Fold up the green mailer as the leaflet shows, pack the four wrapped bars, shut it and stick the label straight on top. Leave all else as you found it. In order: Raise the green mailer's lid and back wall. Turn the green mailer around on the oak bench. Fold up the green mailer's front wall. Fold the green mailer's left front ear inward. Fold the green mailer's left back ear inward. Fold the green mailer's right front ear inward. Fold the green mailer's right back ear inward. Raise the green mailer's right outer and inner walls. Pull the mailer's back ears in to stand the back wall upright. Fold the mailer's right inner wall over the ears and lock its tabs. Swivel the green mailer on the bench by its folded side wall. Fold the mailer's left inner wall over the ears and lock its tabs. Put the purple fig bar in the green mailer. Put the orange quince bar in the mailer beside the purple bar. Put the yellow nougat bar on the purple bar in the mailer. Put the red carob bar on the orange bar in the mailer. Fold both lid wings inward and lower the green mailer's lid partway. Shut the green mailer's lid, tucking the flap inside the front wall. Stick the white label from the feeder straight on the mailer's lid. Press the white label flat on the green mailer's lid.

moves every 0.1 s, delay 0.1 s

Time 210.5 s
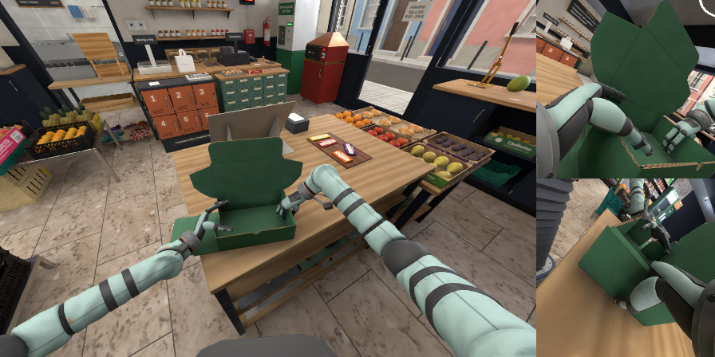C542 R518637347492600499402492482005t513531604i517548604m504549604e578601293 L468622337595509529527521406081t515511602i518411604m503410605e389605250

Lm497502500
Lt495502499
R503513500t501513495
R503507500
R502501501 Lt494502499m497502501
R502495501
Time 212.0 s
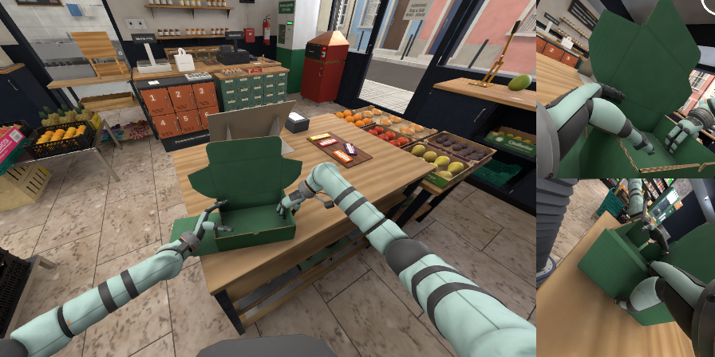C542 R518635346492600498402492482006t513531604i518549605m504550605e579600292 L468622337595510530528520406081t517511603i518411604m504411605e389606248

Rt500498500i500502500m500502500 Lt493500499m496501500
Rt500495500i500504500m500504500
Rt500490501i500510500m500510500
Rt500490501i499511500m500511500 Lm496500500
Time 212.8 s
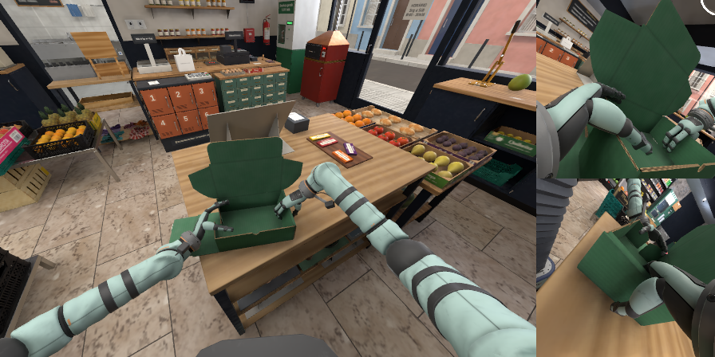C542 R518634346491600498402491482033t513519605i517565605m503565605e579600291 L468622337595510530528521406081t515509603i518411604m503410605e388606248

Ri501496500m500498500 Lt495501500
R500499500m500497500
R500485501501500498500i500496500m500496501 Lt493501499
R501468501501500496500
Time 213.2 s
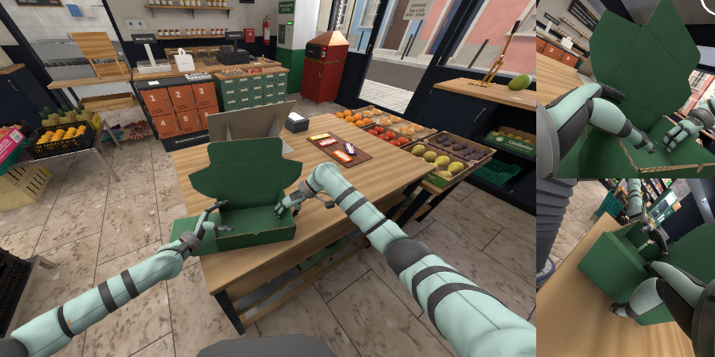C542 R518634346491600498402491482034t512518605i518564605m503565605e579600292 L468622337595510530527520406081t518510603i518411604m503410605e388606248

R501459500501500495500i500497500m500497500 Lt493501499
R501459500500500494500i500497500m500498500 Lt493502499
R505468501501500488500i500498500
R508479502503500482500
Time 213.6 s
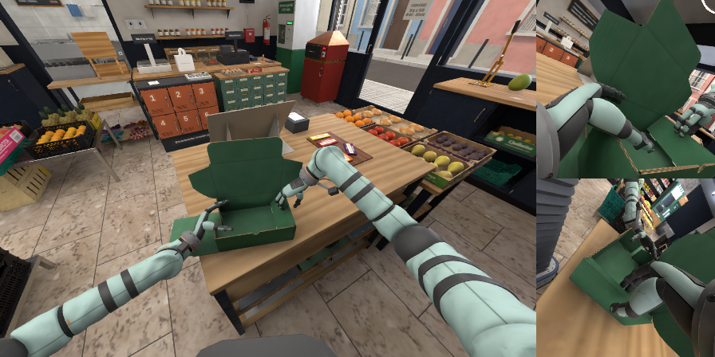C542 R519619346499600500402499482031t513518605i518561605m504562605e582592296 L468622337595510530527520406081t517509603i518411604m503410605e388606248

R506488501502500486500
Ri500501500
R501499501500500499500
hold
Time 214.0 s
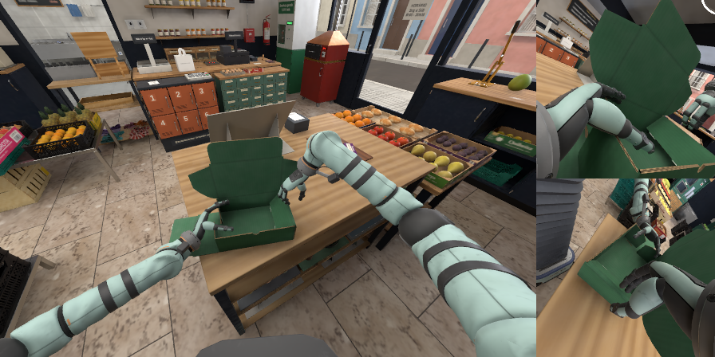C542 R522613346517599503403517482030t512518605i518560605m504561605e583584301 L468622337595510530527520406081t517510603i518411604m503410605e388606248

Lm497501500
R499499500
Lt493501499
R498500500
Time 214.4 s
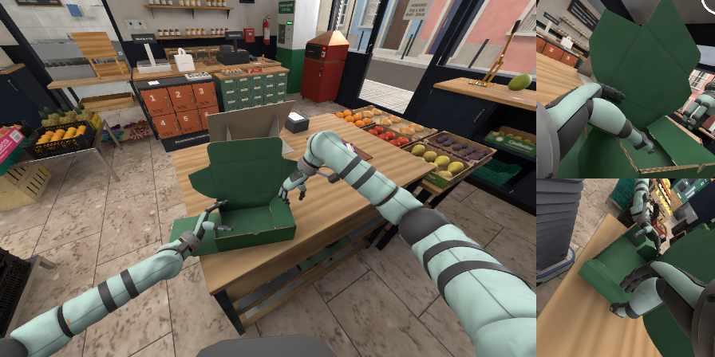C542 R522613347517598503403517482031t513518605i518561605m504561605e583584301 L468622337595510530527520406081t517510603i518411604m503410605e388606248

R498500500
hold
hold
R496502499499500507500t500498500i500501500m500501500 Lt494501499
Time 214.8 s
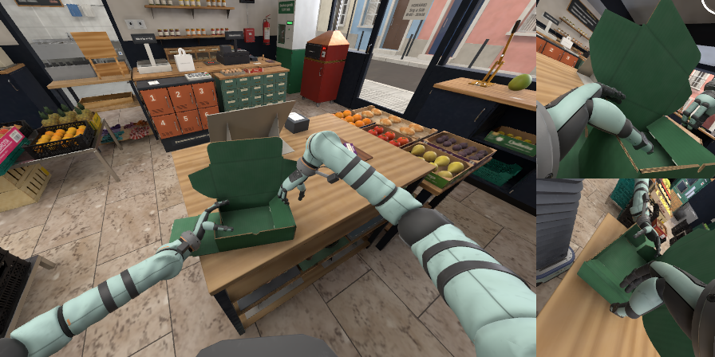C542 R521613347517598503403517482031t513518605i518561605m504561605e583584301 L468622337595510530527520406081t516510603i518411604m504411605e388606248

R491505499498500514500t500493500i500506500m500506500e497519491
R490506499497500516500i500506500
R491508499497500515500m500505500
R493513499498500510500 Lt499502499
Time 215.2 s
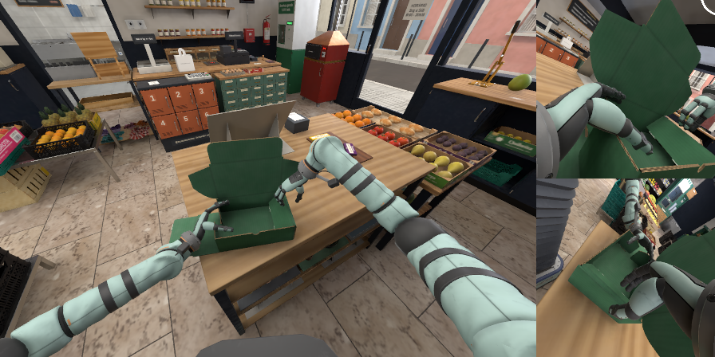C542 R518615346501600500402500482040t512513605i518565606m503566605e582590298 L468622337595510530528520406081t515510603i518411604m504410605e388606248

R495518499
R497521499 Lt495501499m496501500
R499523500501500499500 Lt493501499m495501500
R500523500501500498500
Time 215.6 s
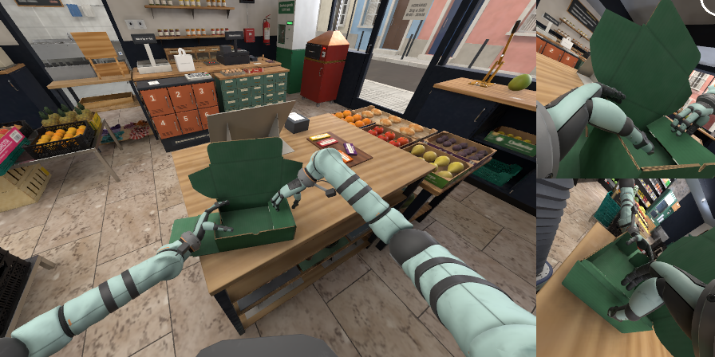C542 R515621345492600498402491482043t512511605i518567605m503568605e580596295 L468622337595510530528521406081t517510602i518411604m504410605e388606248

R499521499501500497500
R499514500
Lt496501499m495500500
Lt495500499
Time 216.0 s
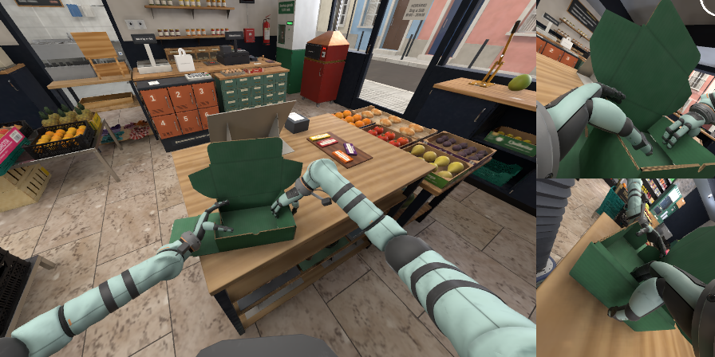C542 R515632346494600499402494482044t512511605i518568605m503568605e578599293 L468622337595510530528521406081t514510602i518411604m504410605e388606248

hold
Lt497501499
L501505498t496502499m494501500
R501499500 Lt497503499
hold
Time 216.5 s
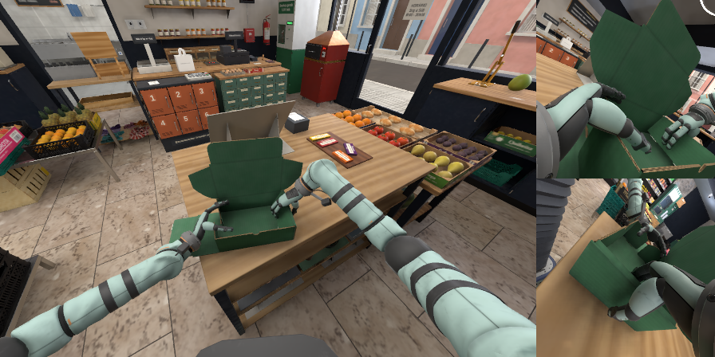C542 R515632346495600499402495482044t512511605i518568605m503568605e578599293 L468622337595510530527521406081t514508602i518411604m504410605e388605248

R501499500 Lt496501499
Rm500499499
hold
hold
R501500500t500504500m500500501
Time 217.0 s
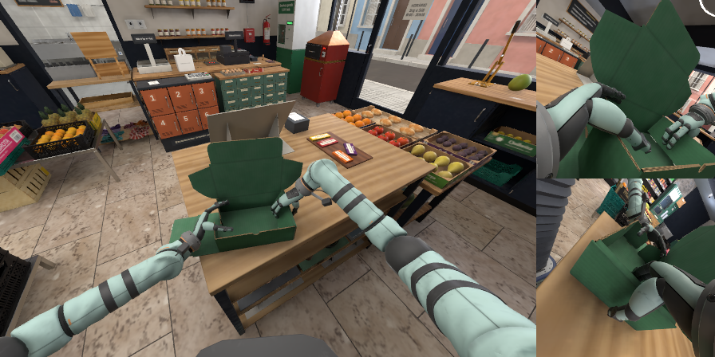C542 R516632346495600499402495482044t512511605i518568605m503568605e579599293 L468622337595509530527521406081t514508602i518411604m503410605e388605248

R502500500t500505500m500500501 Lt497502499
Rt500505500 Lt495502499
R502499500t500504500 Lt499502499
Rt500504500
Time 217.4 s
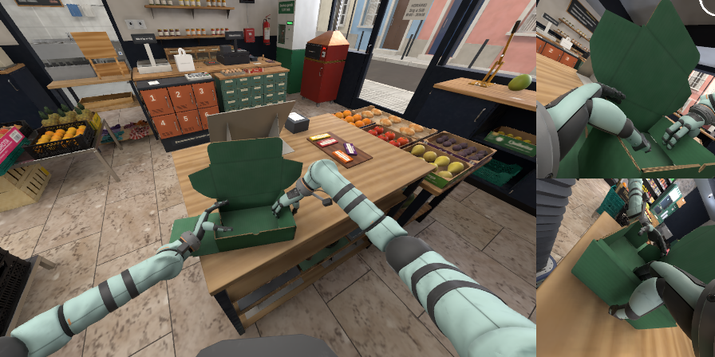C542 R516632346495600499402495482041t513515605i518568605m503568606e579599293 L468622337595510530527521406081t514507602i518411604m503410605e388605248

R502500501t500504500 Lt495500500m495501501
Rt500504500 Lt496500500
R502499500t500504500 Lt496499500
R502499500t500504500 Lt497499500
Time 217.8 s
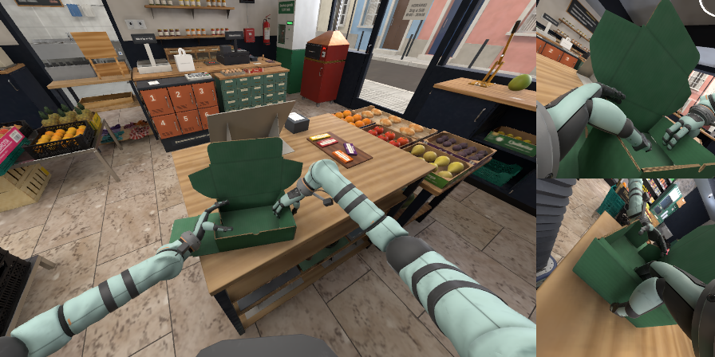C542 R517632346495600499402495482037t513519605i518568606m503568606e579599293 L468622337595510530527521406081t515507603i518411604m503410606e388605248

R502500500t500504500 Lt495500500m495502500
R502500500t500504500
R502499501t500504500 Lt497501499
Lt496500499
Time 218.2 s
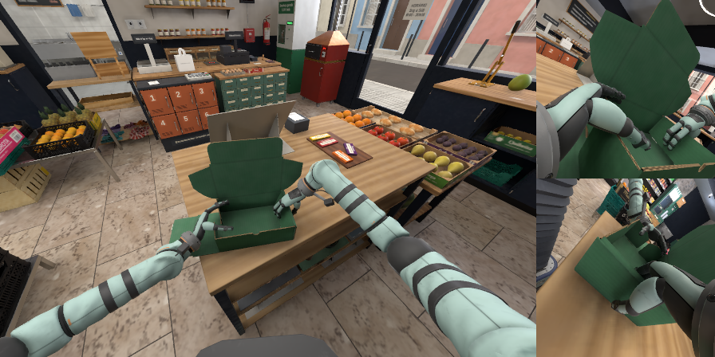C542 R518632346495600499402495482033t513523605i518568606m503569606e580599292 L468622337595510530527521406081t515505603i518411604m503410606e388605248

Rt500503500 Lm495502500
Rt500504500 Lt497502499
Lt499502499
Rt500504500 Lt499502500
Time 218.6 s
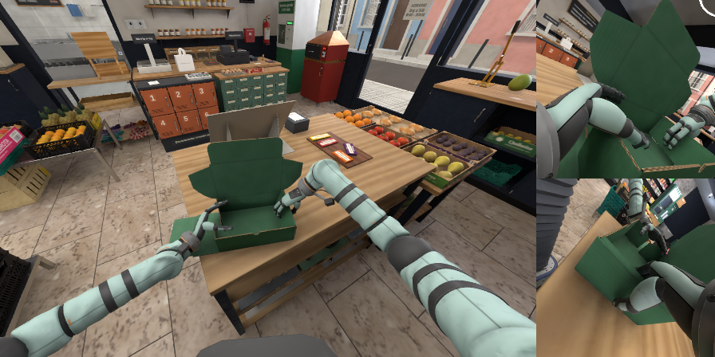C542 R518632346495600499402495482029t513527605i518568606m503569606e580599292 L468622337595510530527521406080t515504603i518411604m503411606e388605248

Rt500504500 Lt495502499
Rt500504500 Lt494501500
Rt500504500 Lm495501499
Rt501511496i500492499m500495499
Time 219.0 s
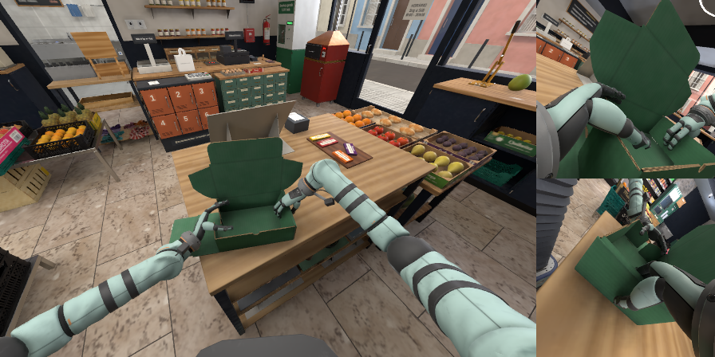C542 R518632346495600499402495482025t513531605i518568606m503569606e580599292 L468622337595510530527521406080t515504603i518411604m503411605e388605248

Rt502522489i499483497m500490498 Lt495502499
Rt504531481i499477494m500487496
Rt504528483i499482495 Lt496502499
Rt504525485i500487496m500493498 Lm495501501
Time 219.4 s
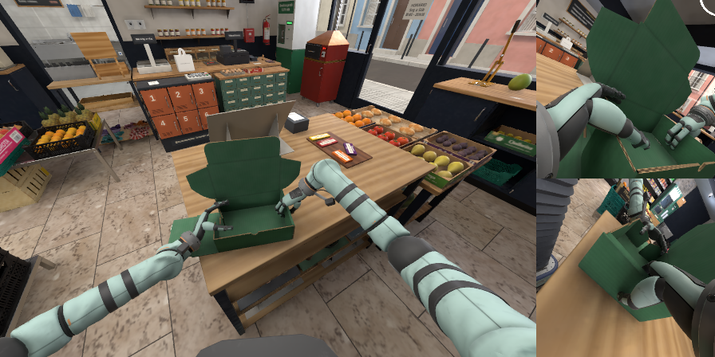C542 R518632346495600499402495482006t513540602i517556604m503560604e579599292 L468622337595510530527521406081t514504603i518411604m503411604e388605248

Rt504523487i500486496
hold
Lm496502501
Lt495501499
Lt497501499
hold
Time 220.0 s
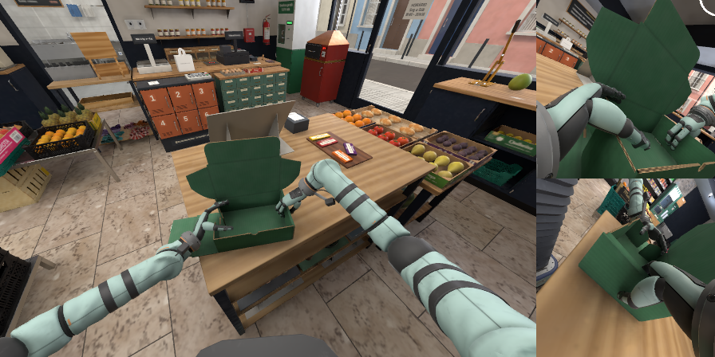C542 R518632346495600499402495482004t513540602i518556604m503557603e579599292 L468622337595510530527521406081t514504603i518411604m503409605e388605248

hold
Lt497502500
Lt496502500m496503500
Lt499501500
Lt495501499
hold
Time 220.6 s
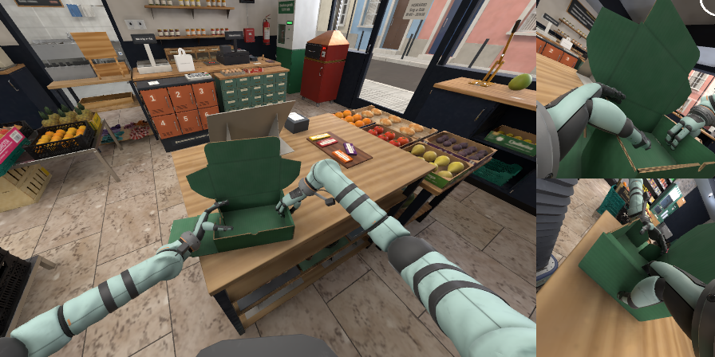C542 R518632346495600499402495482004t513540602i518556604m503557603e579599292 L468622337595510530528521406081t516504603i518411604m504411605e388605248

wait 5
Lm495502501
Lt497502500
Rt503522487m500495498 Lt496502500
hold
Lt495500499
hold
hold
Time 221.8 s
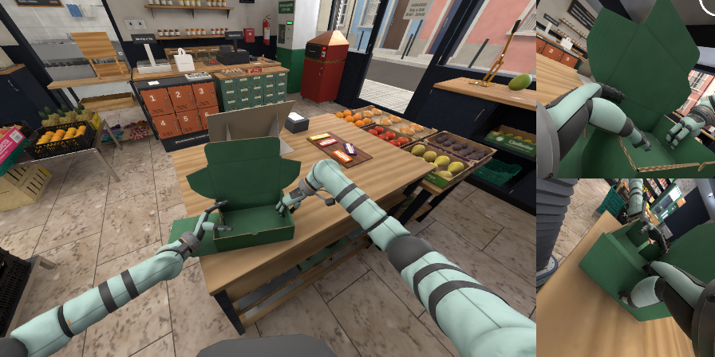C542 R518632346495600499402495482004t513540602i518556604m503557603e579599292 L468622337595510530528521406081t515505603i518411604m504410605e388605248

Lt497501499
Lt495502499
Lt495502500
Lt496502500
Rm500494497 Lt495501500
Lm495503500
Lt495501499
Lt494501499
Lt499502499
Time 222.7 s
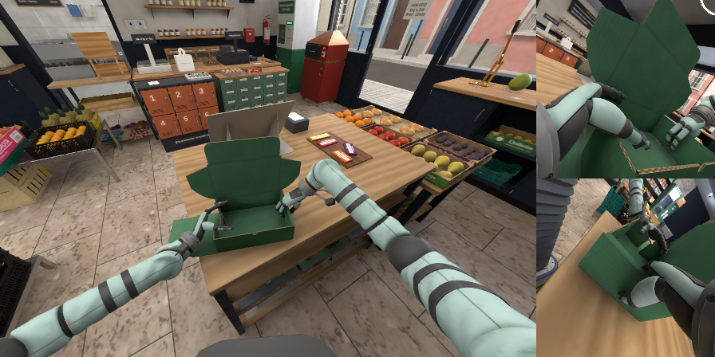C542 R518632346495600499402495482004t513540602i518556604m503557603e579599292 L468622337595510530527521406081t515505603i518411604m503411605e388605248

Lt499502499m495502500
hold
Lt494501499m495501500
Rt503521488
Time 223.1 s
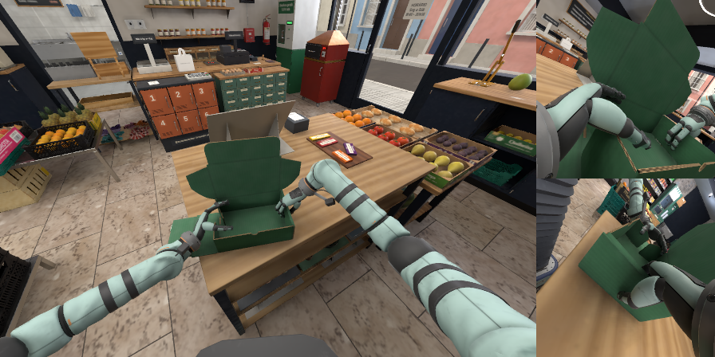C542 R518632346495600499402495482004t513540602i518556604m503557603e579599292 L468622337595510530527521406081t516505603i518411604m503411605e388605248

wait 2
Lt497502499
Lt497502500
hold
Lt497501500
Lt494500500
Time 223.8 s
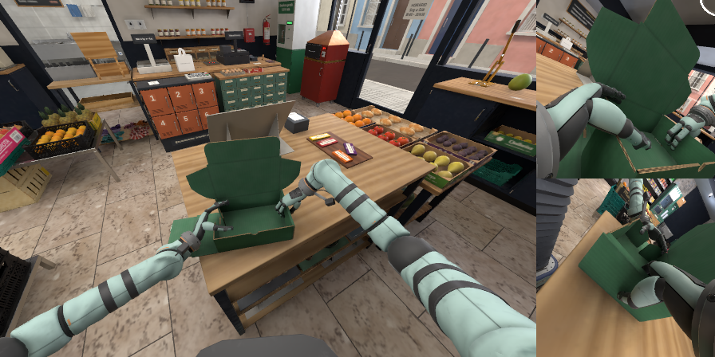C542 R518632346495600499402495482004t513540602i518556604m503557603e579599292 L468622337595510530527521406081t516505603i518411604m503410605e388605248

Lt494501499m496501501
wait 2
Lt498502499
hold
Lm496503500
Lt495501499
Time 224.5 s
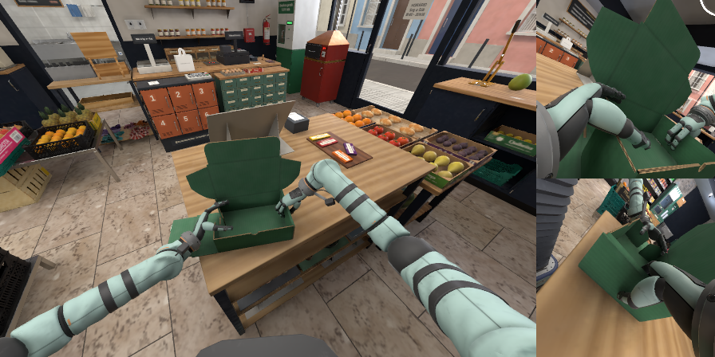C542 R518632346495600499402495482004t513540602i518556604m503557603e579599292 L468622337595510530527521406081t516504603i518411604m504409605e388605248

Rt502521489m501493497
hold
Lm495502501
Lt495501500
Lt495502500
Lt496501500
Lt497501499
Lt495501499
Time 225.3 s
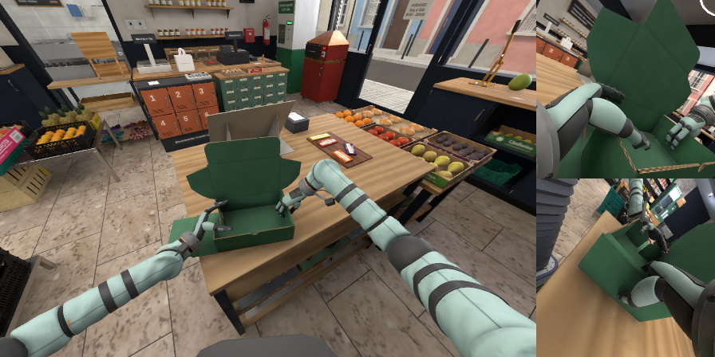C542 R518632346495600499402495482004t513540603i518556604m504557603e579599292 L468622337595510530528521406081t515505603i518411604m504410606e388605248

hold
Lt499502500m495503500
hold
Lt495501500
hold
Lm495502500
hold
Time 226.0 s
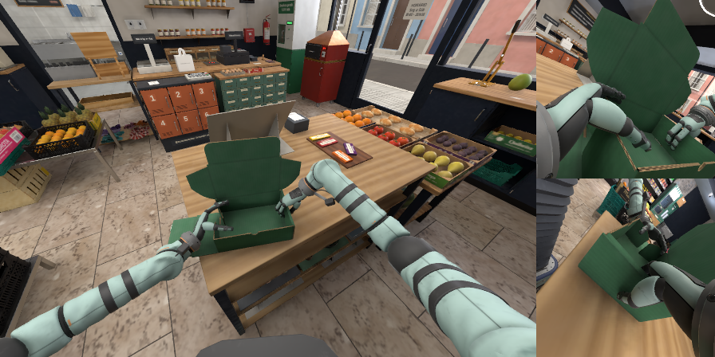C542 R518632346495600499402495482004t513540603i518556604m504557603e579599292 L468622337595510530528521406081t515506603i518411604m504411605e388606248

hold
Lt497500499
Lt496499499
Lt497500499
Lm495502501
Lt499502500
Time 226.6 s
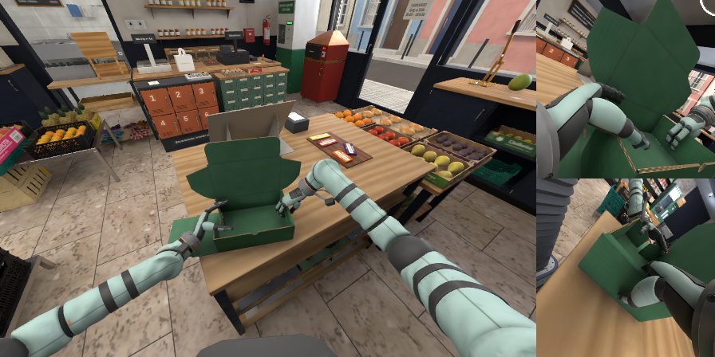C542 R518632346495600499402495482004t513540603i518556604m504557603e579599292 L468622337595510530528521406081t515504603i518411604m503411605e388606248

Lt496502499
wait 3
Rt503520489m500493496 Lt495501500
R497499499 L501499498t497492503i500509501m498506500
R497500499 L501486498t497487502i500514501m500511500
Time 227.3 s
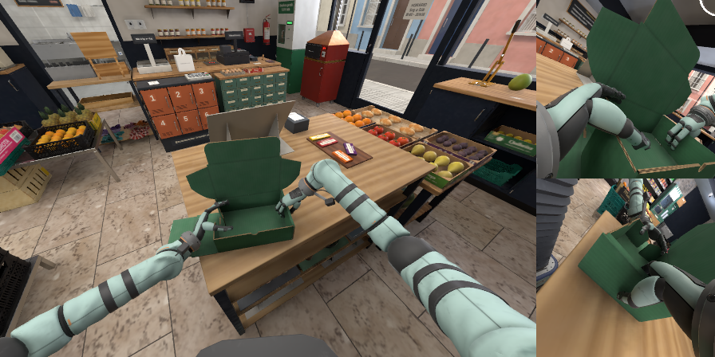C542 R518632346495600499402495482004t513540603i518556604m504557603e579599292 L468622337595510530527521406081t515505603i518411604m503410605e388605248

R497500499 L502477498503502500500t499488501i500515501m501512500
R499500498t503522489i499485495m500490496 L506478497509507507500i500512500m501512500
R501501498 L510484495514511514500t500494500i500512500m500512500
R501501499 L511489495516513518500t500491500i500512500m500512500
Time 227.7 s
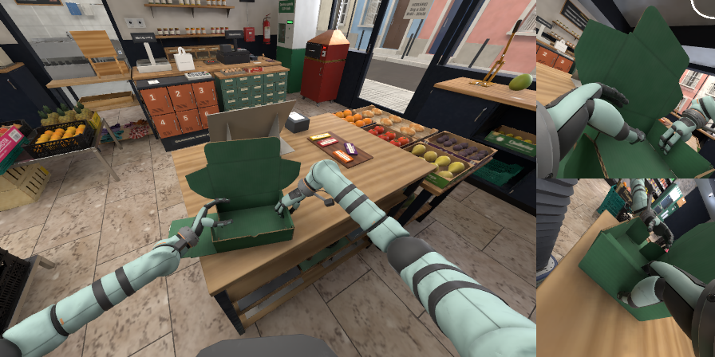C542 R518633345495600499402495482004t513540602i517556604m504557602e580599291 L470615335596513526522527406055t513492605i518427605m503423605e387603248

R501502499 L512491495518514519500t500495500i500505500m500512500
L512492496518514520500t500496500i500505500m500505500
L513492496518514521500t500497500m500505500
L513492495518514521500t500497500
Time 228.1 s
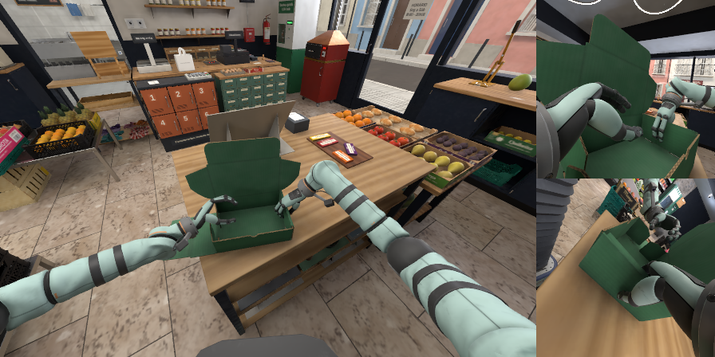C542 R518633346494600499402494482003t513541603i517556604m503557602e580599292 L474612333593535514493553416037t513486605i518437605m503436605e382589260

L513492494518514520500t501491498i500506499m500505499
L513492494518515521500t500499500i501500500m500501500
L513493495518515521500t499500500i500499500
L514493495518514521500t500502500
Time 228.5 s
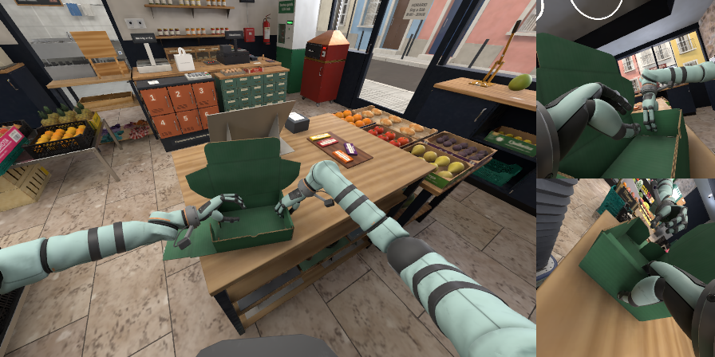C542 R518633346494600499402494482003t513541603i517556604m503557602e580599292 L479610331580559508458566438026t513480604i518442605m503440605e383574271

Ri500484494 L515494495518514521500t500501500
L516494496517514521500
L524496497511512521500
L540499498502506521500
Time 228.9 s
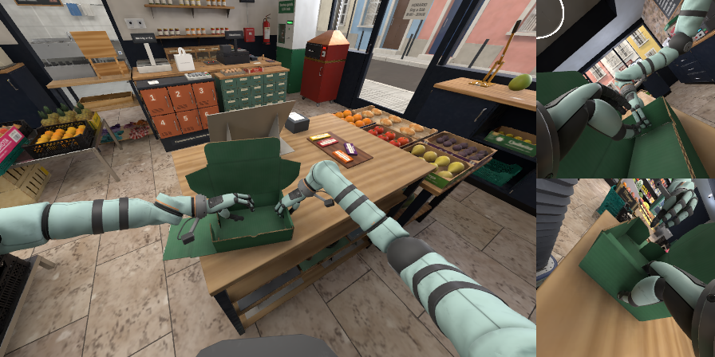C542 R518633346494600499402494482003t513541603i517556604m503557602e580599291 L485609329560579512427561468030t513482604i518439605m503439605e387559280

L553501499496502522500
L557503501493500523500
L549506503494500521500
L535511502497500516500
